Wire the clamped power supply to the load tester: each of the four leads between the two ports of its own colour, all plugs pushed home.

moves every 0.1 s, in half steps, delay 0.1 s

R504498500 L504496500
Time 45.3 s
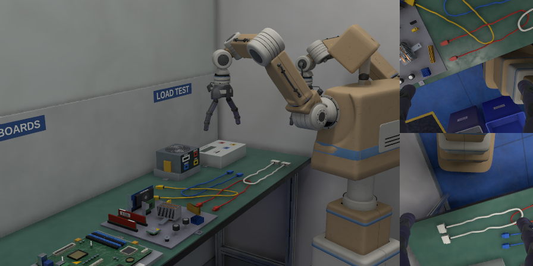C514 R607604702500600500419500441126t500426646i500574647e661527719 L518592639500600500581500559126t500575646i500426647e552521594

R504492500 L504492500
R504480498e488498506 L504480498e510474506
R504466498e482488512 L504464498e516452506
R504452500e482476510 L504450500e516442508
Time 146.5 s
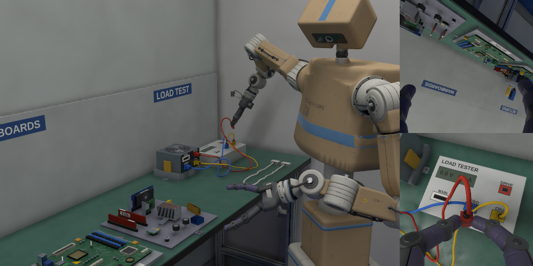C514 R537624777450586508532510594009t500487645i500513646e563530731 L519625529410535526490542410126t500575646i500426647e631624514

R461556586528534534500
R467558566528532528500
R478546538520524518500
R488528516512514510500
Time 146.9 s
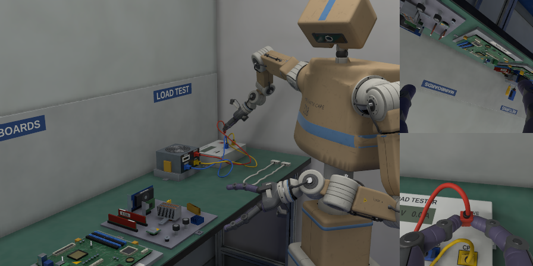C514 R529636797437569536551502586009t500487645i500513646e571544738 L518625529410535526490542410126t500575646i500426647e631624514

R494512504
hold
hold
hold
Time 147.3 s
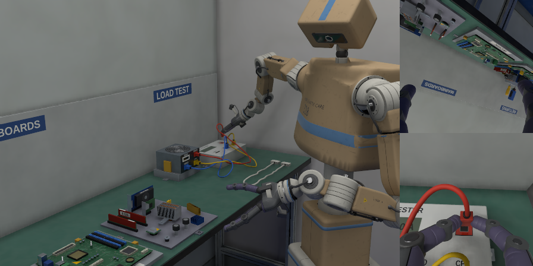C514 R527641800437564543556500583009t500487645i500513646e573548740 L518625529410535526490542410126t500575646i500426647e631624514

hold
hold
R500494494
hold
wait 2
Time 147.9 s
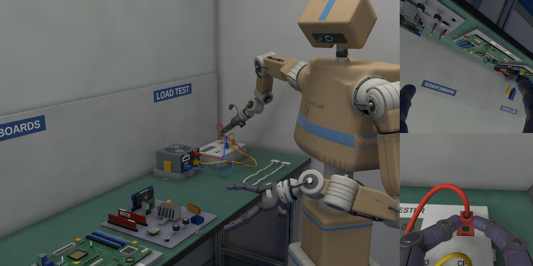C514 R527640799437564543556500583009t500487645i500513646e573548740 L518625529410535526490542410126t500575646i500426647e631624514

R502498498
R502504498
R502514498498500500500
R502524500498500498500
R502522500
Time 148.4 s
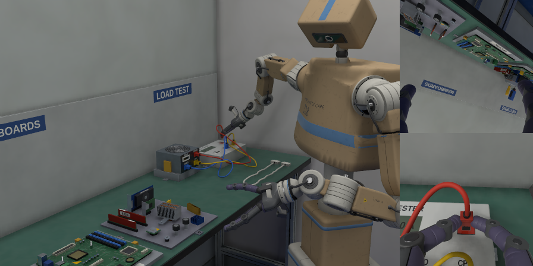C514 R527644799437565543556500583009t500487645i500513646e575551740 L518625529410535526490542410126t500575646i500426647e631624514

R502518498
R502514498
R502510498
R502506498
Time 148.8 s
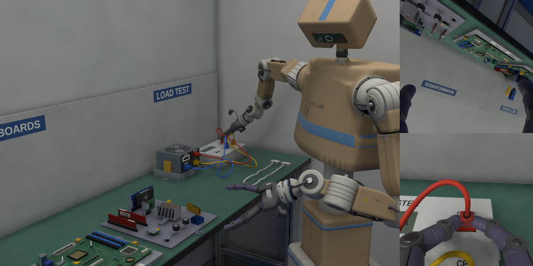C514 R527648799437565543556500583009t500487645i500513646e577553741 L518625529410535526490542410126t500575646i500426647e631624514

R502506498
R502504498
R502504498
hold
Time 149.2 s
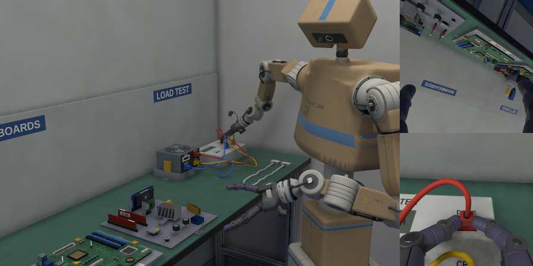C514 R526649799437565543556500583009t500487645i500513646e578555742 L518625529410535526490542410126t500575646i500426647e631624514

hold
hold
hold
R502504500498500498500
R502510500
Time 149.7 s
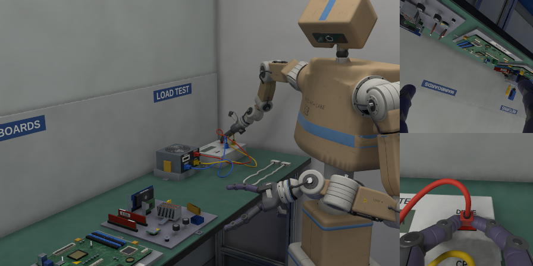C514 R527649799437565543556500583009t500487645i500513646e579556742 L518625529410535526490542410126t500575646i500426647e631624514

R502514500
R502518498
R502520500
R502520500
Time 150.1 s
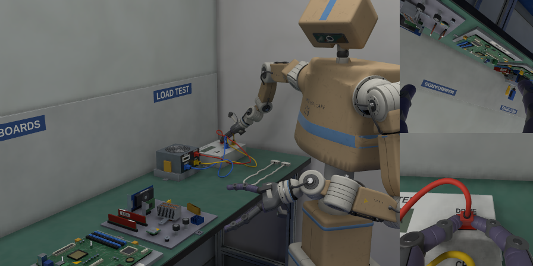C514 R526651799438565543556500583009t500487645i500513646e580558742 L519625529410535526490542410126t500575646i500426647e631624514

hold
hold
R502518500
hold
R502516500t500522489i500466481
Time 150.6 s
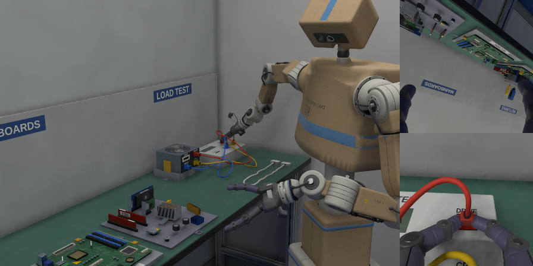C514 R526651799437565543556499583009t500488644i500513646e581559742 L519625528410535526490542410126t500575646i500426647e631624514

R504508498t500508497i500487495
R504500498t500499500i500501500
Rt500497500i500502500
Rt500495500i500504500
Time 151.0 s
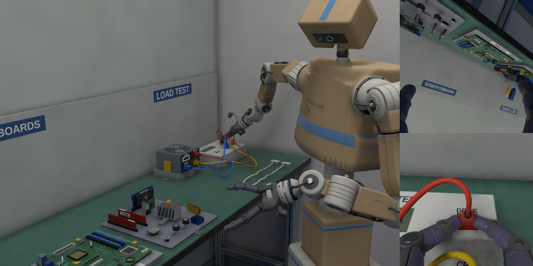C514 R526651799438566543556500583013t500486645i500516646e580558742 L518625529410535526490542410126t500575646i500426647e631624514

R504498498t500492500i500507500
Rt500492501i500507500
Rt500496501i500504500
hold
